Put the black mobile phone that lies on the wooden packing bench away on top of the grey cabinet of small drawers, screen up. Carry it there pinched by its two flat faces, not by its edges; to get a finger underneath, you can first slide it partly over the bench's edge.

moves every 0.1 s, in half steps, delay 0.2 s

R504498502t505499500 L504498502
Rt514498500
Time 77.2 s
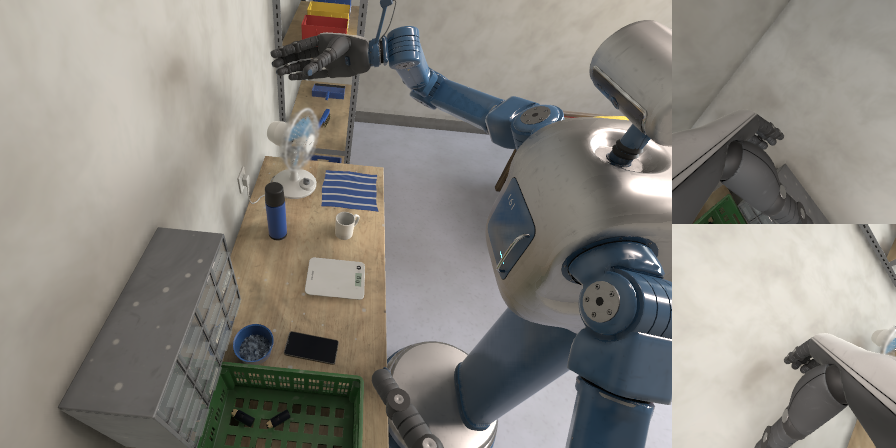C547 R480597472418513444446519582137t521485675i530648677m506649678r482650673l460647646e595651555 L504601270432517571572496569136t521515675i530352677m506351678r482350673l460353646e603697235

Rt514498500
Rt514499499
Rt514499499
Rt511500499
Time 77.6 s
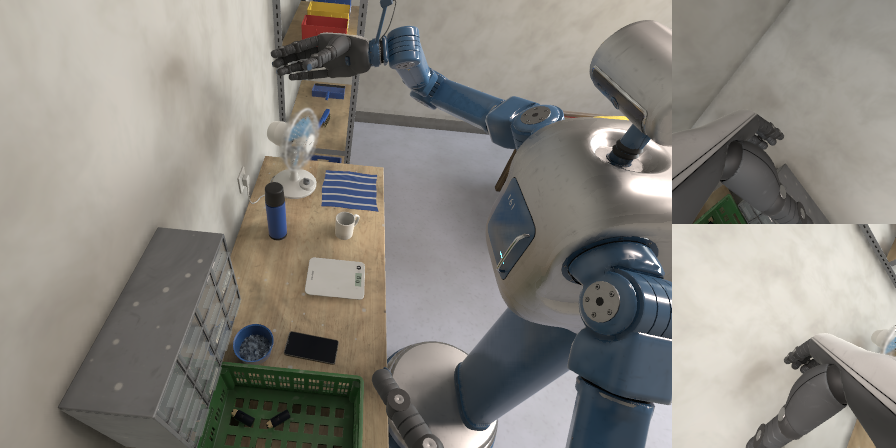C547 R480597472418513444446519582137t535482675i530648677m506649678r482650673l460647646e595651555 L504601270432517571572496569136t521515675i530352677m506351678r482350673l460353646e603697235

Rt508500499
Rt511499498
Rt508499499
Rt506500499
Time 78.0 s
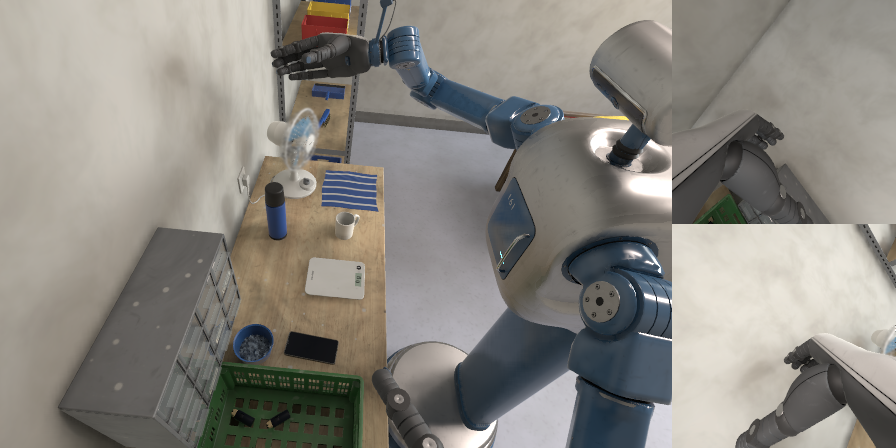C547 R480597472418513444446519582137t549482674i530648677m506649678r482650673l460647646e595651555 L504601270432517571572496569136t521515675i530352677m506351678r482350673l460353646e603697235

Rt509500498
Rt511500498
Rt508500498
Rt508500498
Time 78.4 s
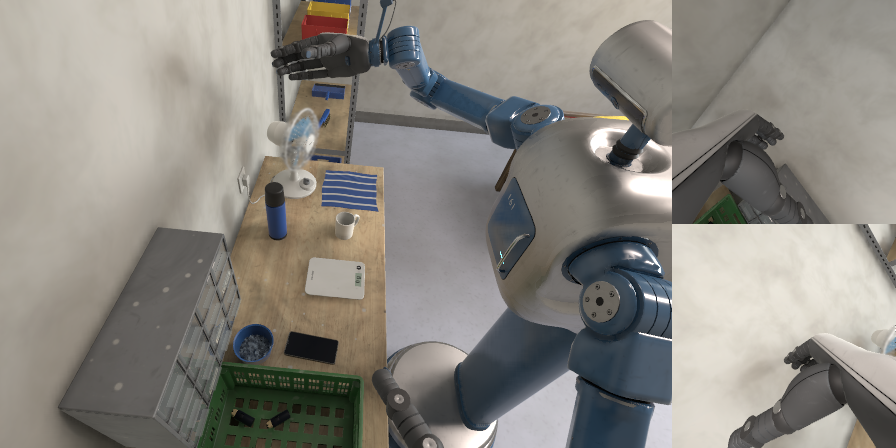C547 R480597472418513444446519582137t561482671i530648677m506649678r482650673l460647646e595651555 L504601270432517571572496569136t521515675i530352677m506351678r482350673l460353646e603697235

Rt510501497
hold
R506496501t509500497
hold
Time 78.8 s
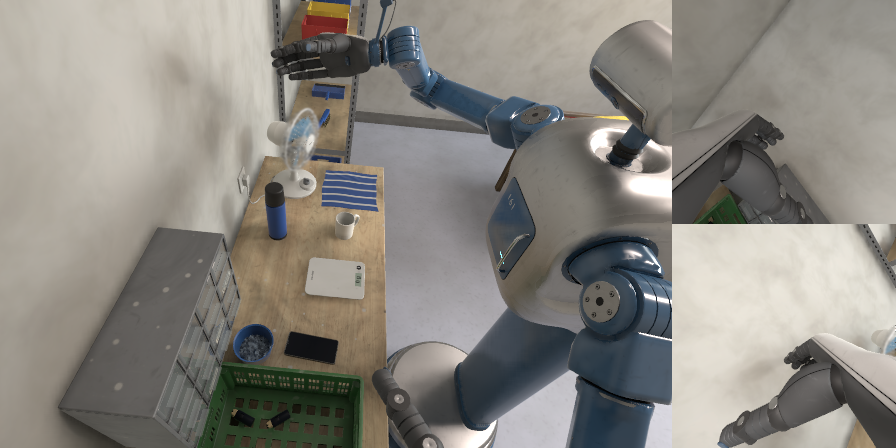C547 R480597472418513444446519582137t571482669i530648677m506649678r482650673l460647646e595651555 L504601270432517571572496569136t521515675i530352677m506351678r482350673l460353646e603697235

Rt506500498
R504498502t511501496
Rt512502495
Rt512502495
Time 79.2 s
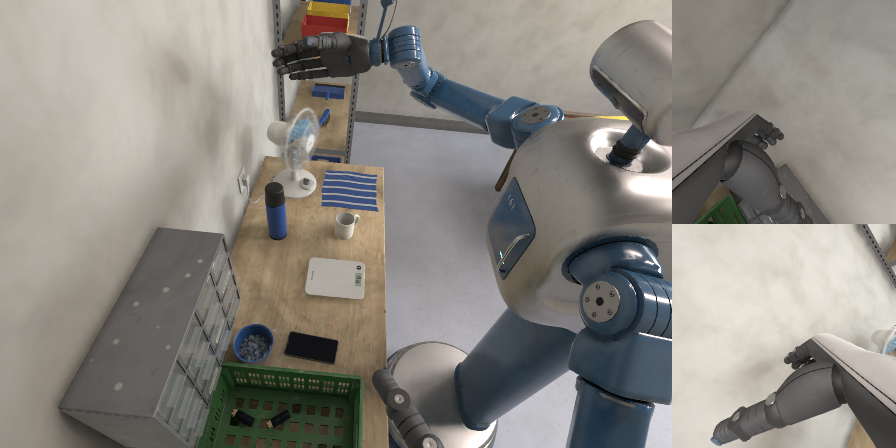C547 R480597472418513444446519582137t582482665i530648677m506649678r482650673l460647646e595651555 L504601270432517571572496569136t521515675i530352677m506351678r482350673l460353646e603697235

R502500500498498500500t511501495
R501506492496496498500
R498516480492494497500t509502496e494506497
R495528466485490493500t511502494e491508495
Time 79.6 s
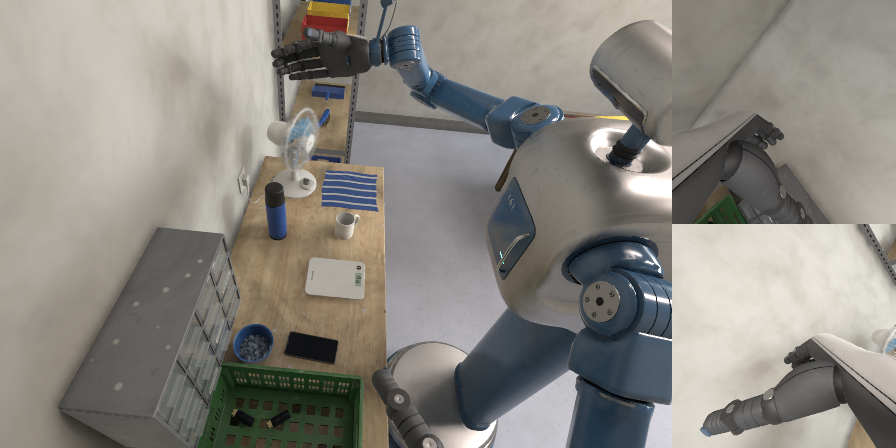C547 R480597472419512443446520582137t598484658i530648677m506649678r482650673l460647646e595651555 L504601270432517571572496569136t521515675i530352677m506351678r482350673l460353646e603697235

R492538455481486492500t511502494e491512493
R490546443475482488500t511502493e491516493
R494556432468480485500t511503493e491516491
R497564422464476481500t511503493e491520491
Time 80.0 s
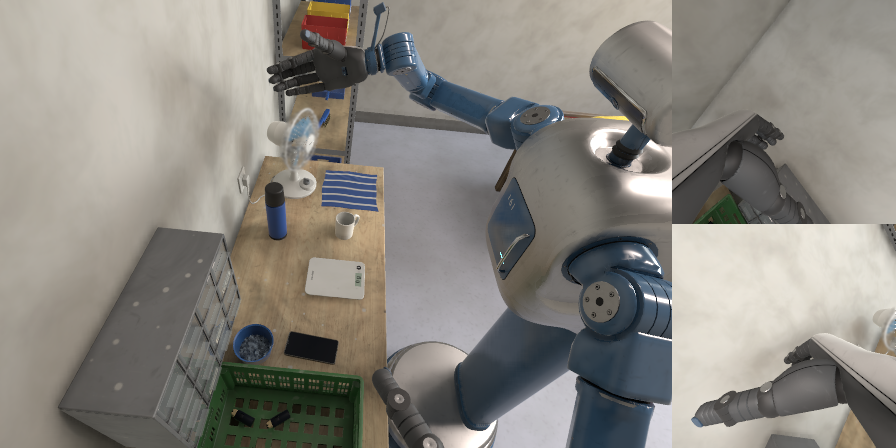C547 R478604463424510436441531574137t611487651i530648677m506649678r482650673l460647646e595653555 L504601270432517571572496569136t521515675i530352677m506351678r482350673l460353646e603697235

R500570416458476478500t509503493e491522489
R505576409453474472500t510503492e489524487
R511580403447474467500t509502493e489524487
R517582400442474461500t506502495e489526485
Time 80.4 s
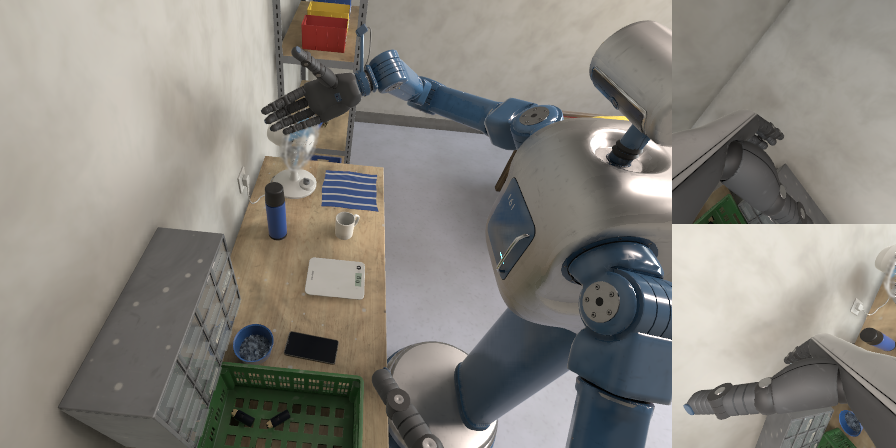C547 R477616446436499423437557552137t624491642i530648677m506649678r482650673l460647646e593657553 L504601270432517571572496569136t521515675i530352677m506351678r482350673l460353646e603697235

R523582399437476456500t507503494e488528483
R527582401433478450500t508503493e488528483
R531582403430482444500t507502493e488530483
R533578408428484437500t509504491e488530481
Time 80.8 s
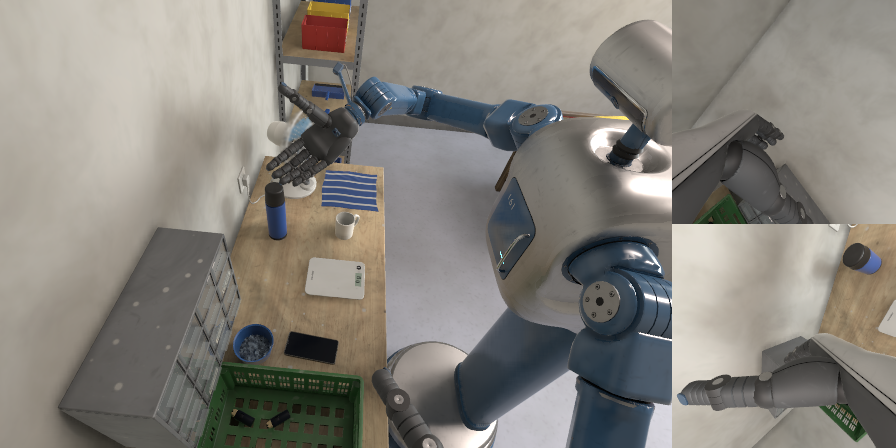C547 R480632425447480417451587511134t634494633i530649677m506649678r482650673l460647646e591662550 L504601270432517571572496569136t521515675i530352677m506351678r482350673l460353646e603697235

R534578414427486431500t509504490e490532483
R533578423425490427500t508504491e490534479
R530580431426494423500t508504490e492534479
R528582439426496419500t507505491e492534477
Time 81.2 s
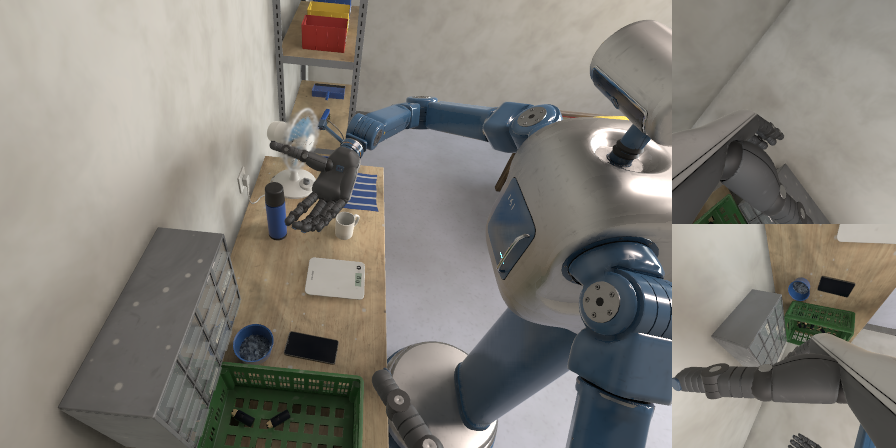C547 R486647407441463428494591459129t646498622i530649677m506649678r482650673l460647646e589669546 L504601270432517571572496569136t521515675i530352677m506351678r482350673l460353646e603697235

R525584447428498417500t507505490e494534478
R520590454430502414500t507505490e494536476
R516596462433506412500t506504490e496536474
R517604466437510412500t506505489e498540474
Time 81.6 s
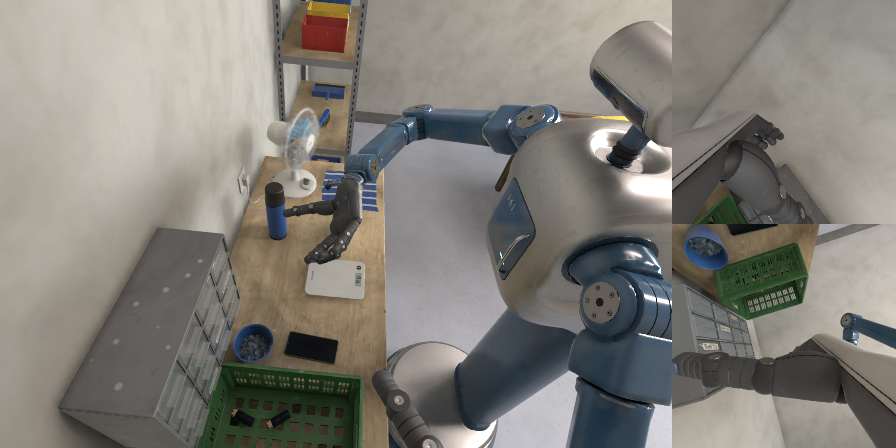C547 R489664395421469447536547419123t655505609i530649677m506649678r482650673l461647646e589677542 L504601270432517571572496569136t521515675i530352677m506351678r482350673l460353646e603697235

R517610472439512411500t506505489e501544472
R518614478442516415500t505504490l501502499
R521620484444518415500t505504491e505542473
R527630485448522419500t504505491e504538476
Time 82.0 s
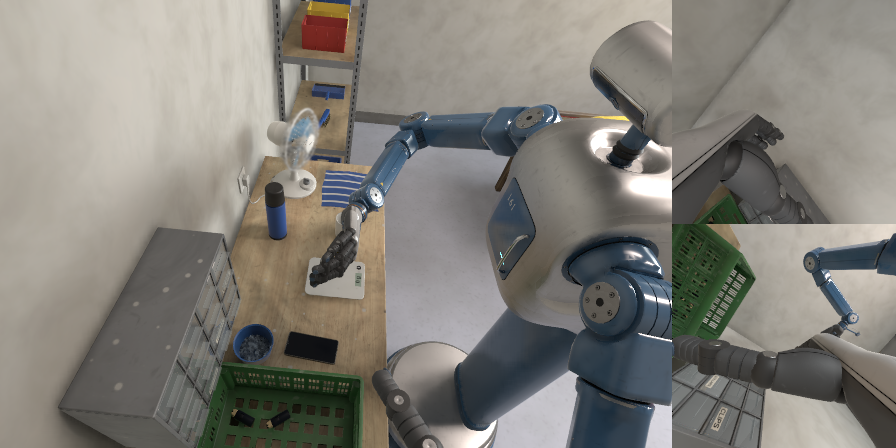C547 R490687390408501461538483409117t663511595i530649677m506649678r482650673l459645647e588684538 L504601270432517571572496569136t521515675i530352677m506351678r482350673l460353646e603697235

R529626493457524426500t504505491e502530478
R534626497461524429500t504505490e504528480
R536622503466524435500t503504491e502524482
R541616504468526441500t503505489e502522482
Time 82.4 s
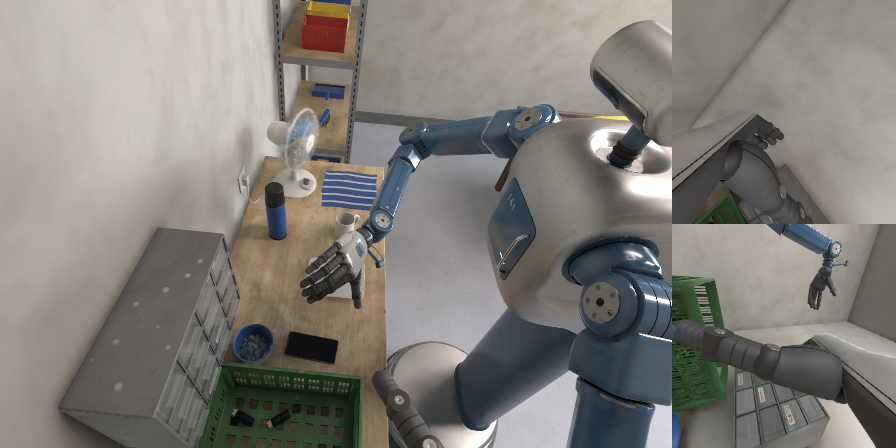C547 R495715387414541468501438421111t669516583i530649677m506649678r482650673l459647646e590692533 L504601270432517571572496569136t521515675i530352677m506351678r482350673l460353646e603697235

R545610506475526446500t503505489e500520482
R545602508479524452500t502504492e500518484
R543592510484522457500t502503494e499516486
R541578508486520463500t502504493e499514486
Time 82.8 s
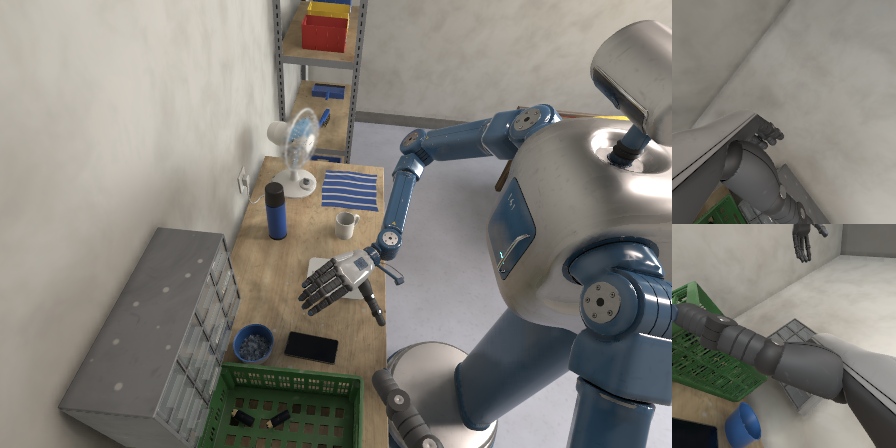C547 R504741388431566469460431440105t673523569i530649677m506649678r482650673l459647646e592697529 L504601270432517571572496569136t521515675i530352677m506351678r482350673l460353646e603697235

R539566508489518469500t502504492e499510488
R533552509492516475500t501503495e497508490
R527540507496512482500e497506492
R519526506499508488500e495504494
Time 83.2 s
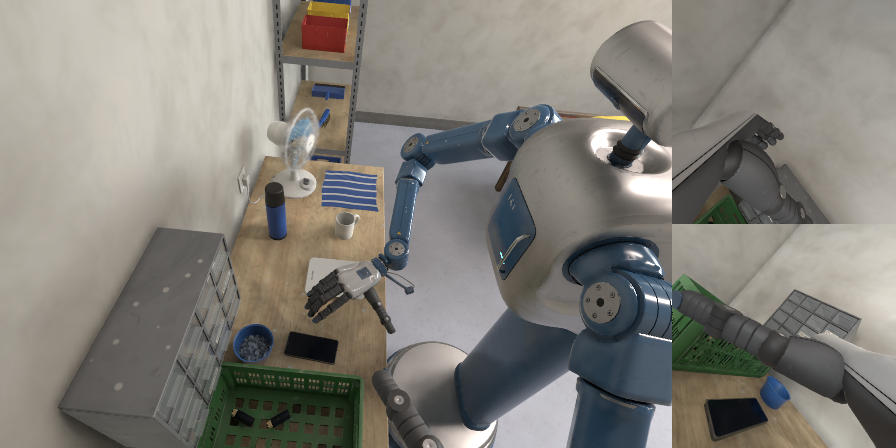C547 R512757390446578470436438455100t675527560i530649677m506649678r482650673l459647646e593700527 L504601270432517571572496569136t521515675i530352677m506351678r482350673l460353646e603697235

R513514505499504494500e496502496
R504504504e496500498
hold
hold
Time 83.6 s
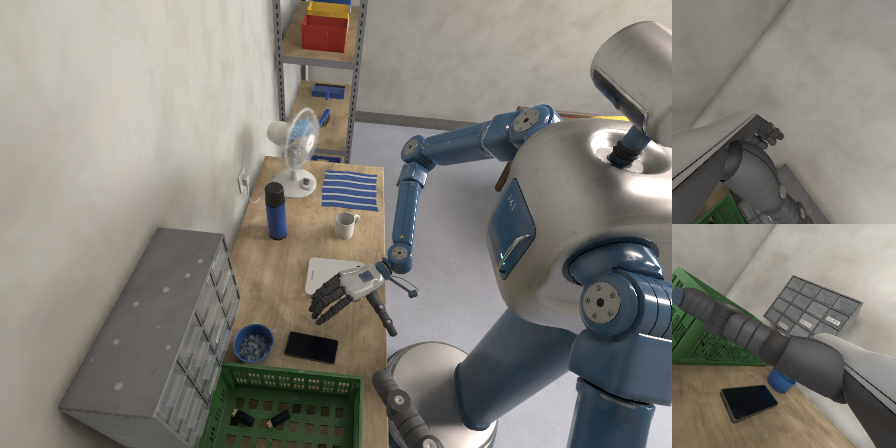C547 R516763390450582471429442459099t675529560i530649677m506649678r482650673l459647646e593701526 L504601270432517571572496569136t521515675i530352677m506351678r482350673l460353646e603697235

hold
R497518492
R491540485
R484564475e492534459
R479576474e491538453
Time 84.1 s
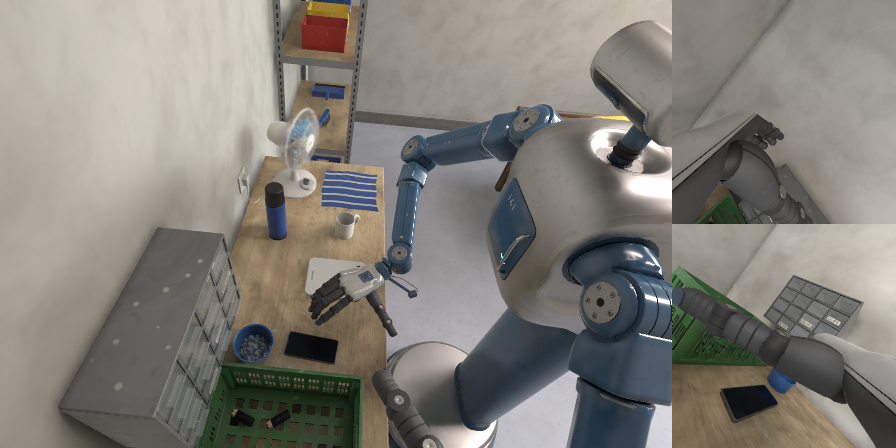C547 R515763390450582472429443459099t675529560i530649677m506649678r482650673l459647646e593702525 L504601270432517571572496569136t521515675i530352677m506351678r482350673l460353646e603697235

R485588473e499542448
R488588481e505540451
R495578490e510534461
R502566500e511526471
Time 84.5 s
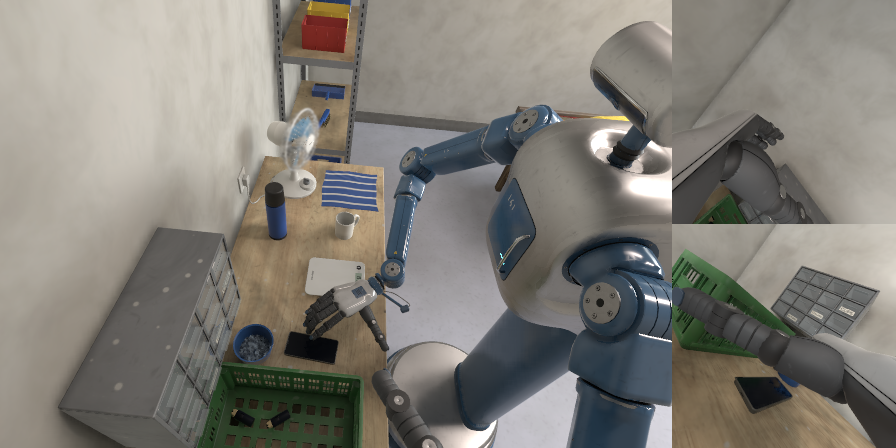C547 R511779385450582472429443459099t675529560i530649677m506649678r482650673l459647646e592709516 L504601269432517571572496569136t521515675i530352677m506351678r482350673l460353646e603697235

R504548504 L504496504
R504534504
R502522502
R504516500
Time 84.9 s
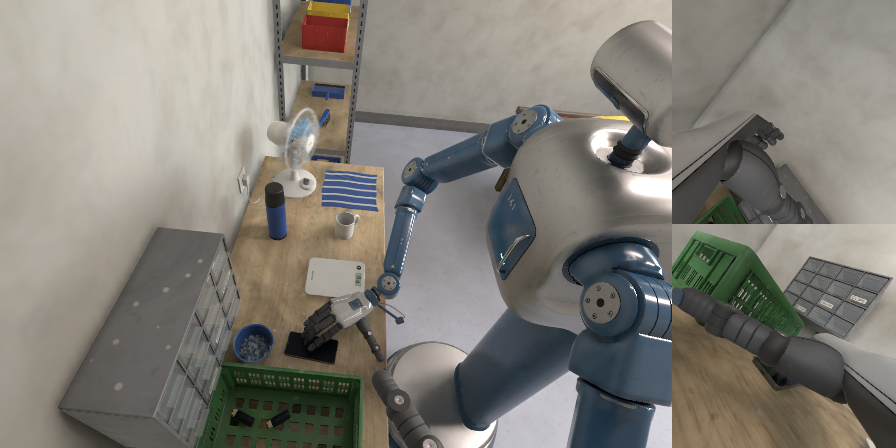C547 R510794383450582471429443459099t675529560i530649677m506649678r482650673l459647646e595715510 L504601270432517571572496569136t521515675i530352677m506351678r482350673l460353646e603697235

R502508502
R502504502
hold
hold
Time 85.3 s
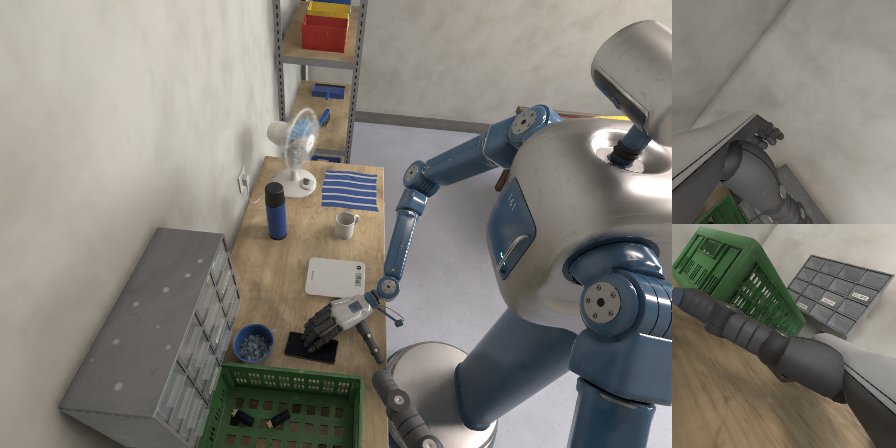C547 R510797383450581471429442459101t675529560i530650677m506651677r482650673l459647646e596717508 L504601270432517571572496569136t521515675i530352677m506351678r482350673l460353646e603697235

R520504500
R542506498
R568506496m500497501e523506508
R584504496e527506509
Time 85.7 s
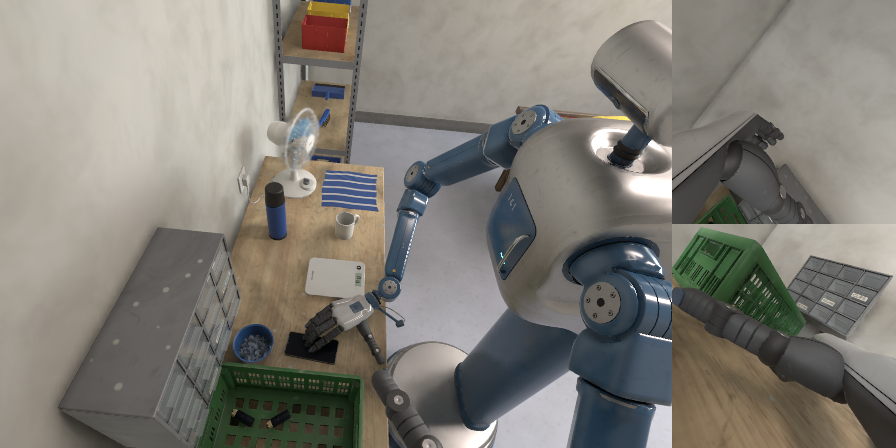C547 R512797383449581471430442459102t675529560i530651676m505652677r482650673l459647646e597717508 L504601270432517571572496569136t521515675i530352677m506351678r482350673l460353646e603697235

R594502495m501495501e533508511
R596502495e539510508
R594504493e539510506
R594504493e539510504
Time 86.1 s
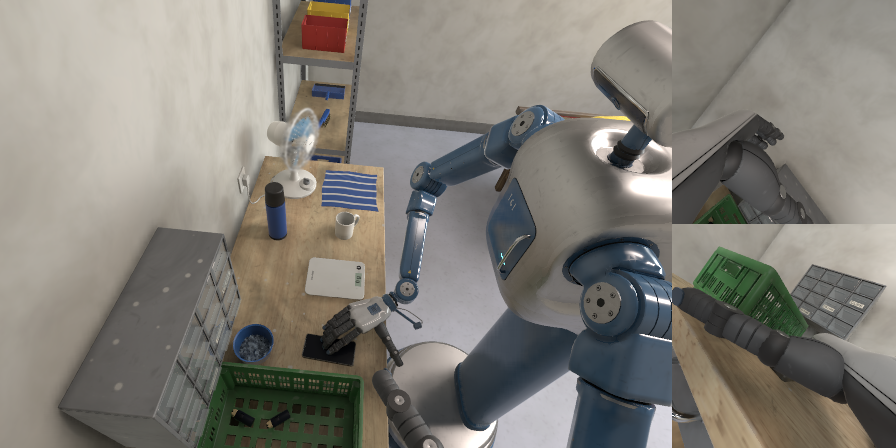C547 R528797382449581471430442460102t675529560i530651676m505652677r482650673l459647646e603719510 L504601270432517571572496569136t521515675i530352677m506351678r482350673l460353646e603697235

R592504493e539510504
R594502493e541510504
R594502493e540510502
R592502495e540510502
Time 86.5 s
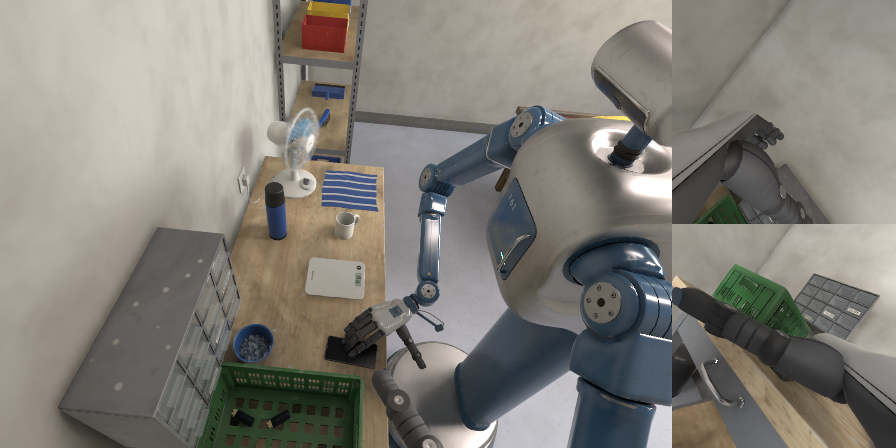C547 R546797380449581471430441460102t675529560i530651676m506652677r482650673l459647646e612721512 L504601270432517572572496569136t521515675i530352677m506351678r482350673l460353646e603697235

R584504496e536508501
R574504497e530506499
R554504499
R536502499
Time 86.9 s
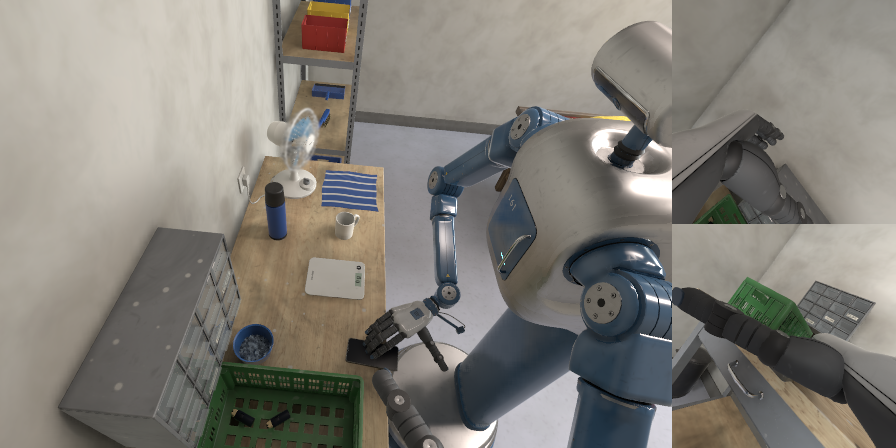C547 R563797378449581471430442460102t675528560i530651676m506652677r482650673l459647646e621723512 L504601270432517571572496569136t521515675i530352677m506351678r482350673l460353646e603697235

R518494500
R508484503
R504472504m500498501
R502464502500500498500
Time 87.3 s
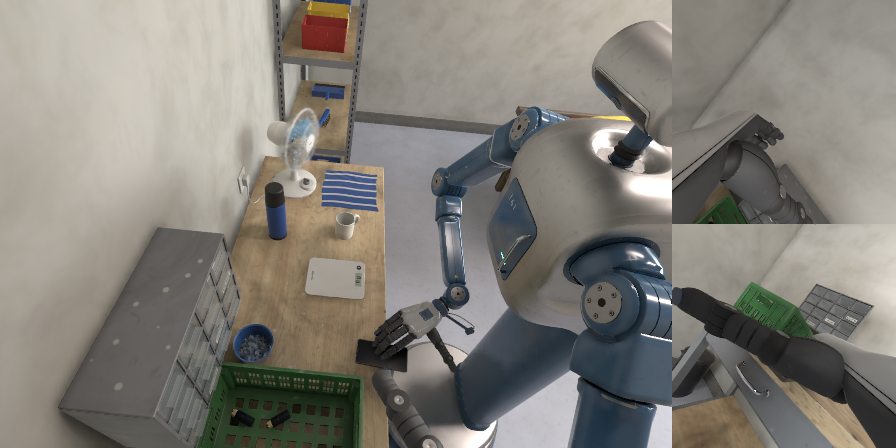C547 R569797378449581471430442459100t675528560i530650677m506650678r482650673l459647646e624724512 L504601270432517571572496569136t521515675i530352677m506351678r482350673l460353646e603697235

R502472502m500501500
hold
hold
hold
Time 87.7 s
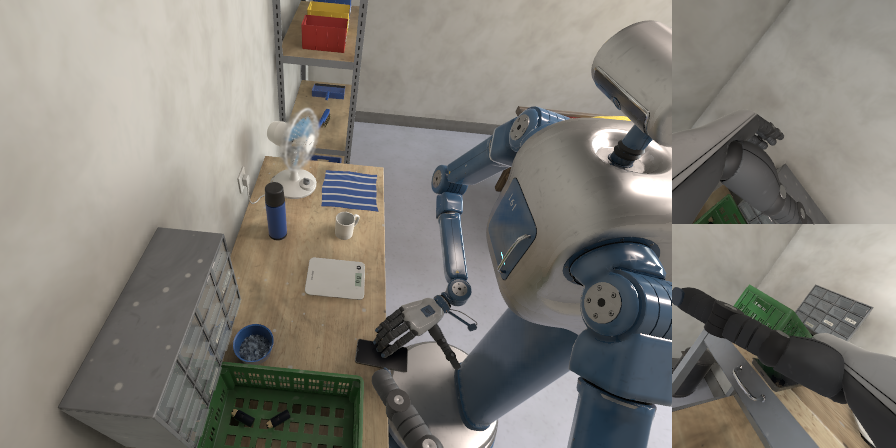C547 R569791378451582472429443459100t675528560i530649677m506649678r482650673l459647646e625722514 L504601270432517571572496569136t521515675i530352677m506351678r482350673l460353646e603697235

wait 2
R500498500
hold
R500500502
hold
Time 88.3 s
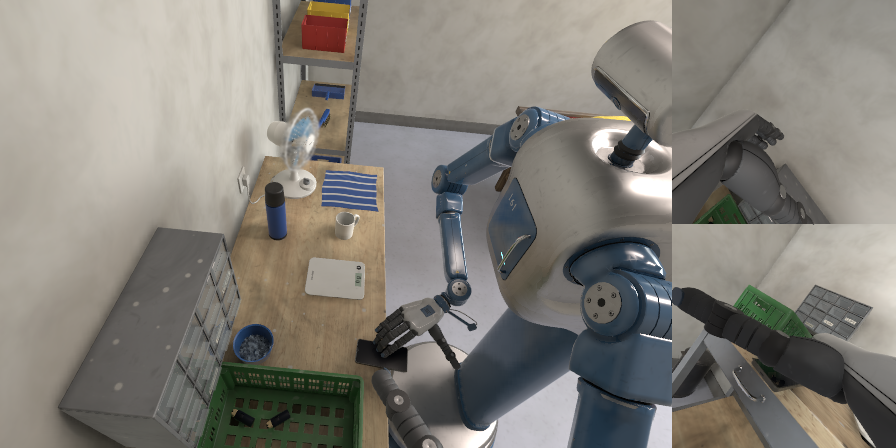C547 R569791378450582471429443459100t675528560i530649677m506650678r482650673l459647646e625722514 L504601270432517571572496569136t521515675i530352677m506351678r482350673l460353646e603697235

hold
R502498502495498507500t494489522i500498501m500498500r500498500l502499501
R502498502489498515500t471471562i500495501m500494500r500495500l502497502e496502498
R504502502488496519500t435463589i500492501m500491500r500492500l502494504
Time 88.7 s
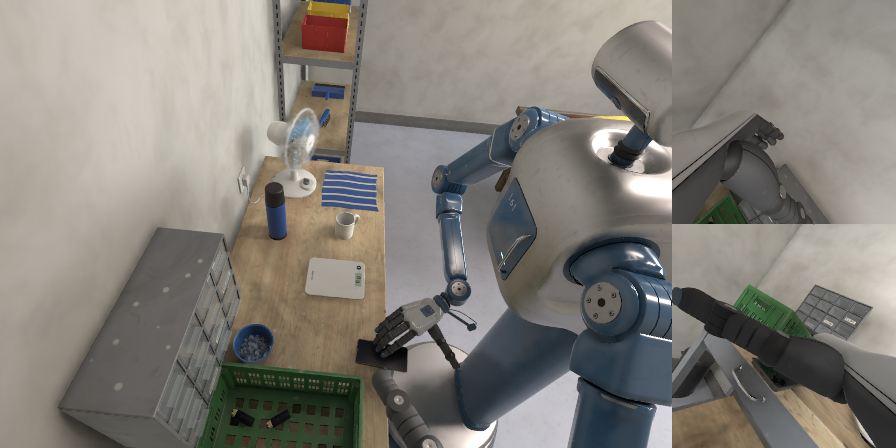C547 R569792378450582471429443459100t675528560i530649677m506649678r482650673l459647646e625722514 L504601270432517571572496569136t521515675i530352677m506351678r482350673l460353646e603697235

R504502500486496521500t397474585i500492500m500490500r500490500l502493504
R504502500484496522500t376497554i500494499m500490500r500490500l502494503
R504502500484496522500i500493499m500490500r500490500l501495503
R504502500484496522500i500492500m500489500r500490500
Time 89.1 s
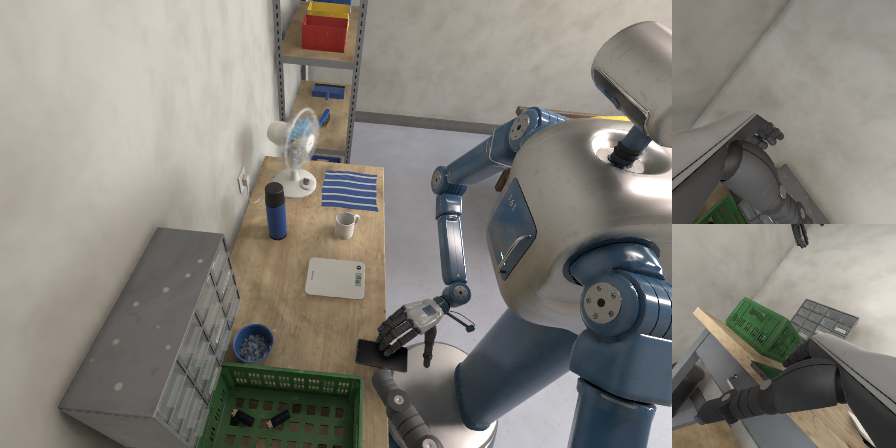C547 R569791377440571463439430463129t587488665i530637679m506639678r482639673l460639650e624723514 L504601270432517571572496569136t521515675i530352677m506351678r482350673l460353646e603697235

R502502498484496522500t490505500i500490500m500489500r500489500l501497502
R500502500484496522500t498507500i500490500m500489500r500489500l501495502
R500504498486494521500t500509500i500489500m500489500r500489500l501493503
R502504500486494521500t500510500i500489500m500489500r500489500l500492502
